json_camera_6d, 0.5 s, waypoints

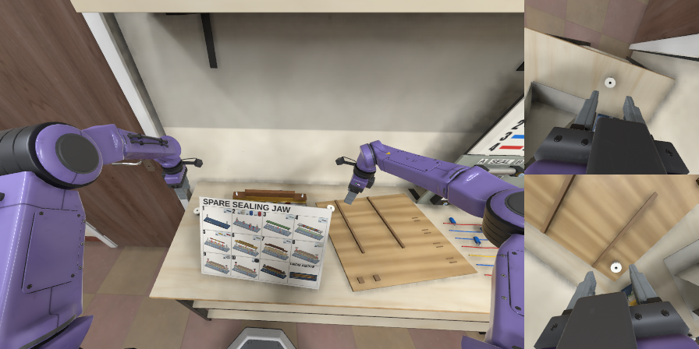R 362 84 717, 0 73 69, -53 58 -62, 62. L -318 69 718, 0 72 69, -10 -69 72, 46. Base. Camera 708, 0 -72 -69
{"right": {"position": [0.362, 0.084, 0.717], "rotation": [0.848, 0.367, -0.382, -0.529, 0.583, -0.616], "gripper": 0.062}, "left": {"position": [-0.318, 0.069, 0.718], "rotation": [-0.995, 0.065, -0.071, -0.096, -0.686, 0.721], "gripper": 0.046}, "base": [0.000, 0.000, 0.000]}

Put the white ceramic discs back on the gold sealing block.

{"right": {"position": [0.343, 0.089, 0.733], "rotation": [0.939, 0.239, -0.248, -0.344, 0.646, -0.681], "gripper": 0.050}, "left": {"position": [-0.311, 0.087, 0.735], "rotation": [-0.996, 0.063, -0.067, -0.092, -0.687, 0.721], "gripper": 0.046}, "base": [0.000, 0.000, 0.000]}
